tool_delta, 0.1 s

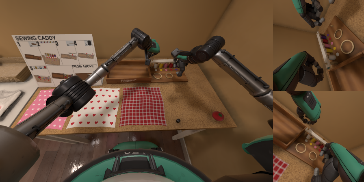R 226 364 392, 0 100 0, -3 0 100, 24, tips 16 19 106, 17 74 108, 6 43 74, -10 40 66, -21 39 60. L 85 358 528, -18 82 54, -96 -1 -30, 5, tips 15 -34 124, 15 -62 125, 7 -45 63, -10 -43 56, -22 -42 51. Base. Camera 1295, 0 82 57, 100 0 0

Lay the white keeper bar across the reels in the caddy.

R500490499500500500499t500500501i500500500m500500500l500500500 L501468518501499500495t501486495i502514496m500500501r500500500l500500500 B500500500
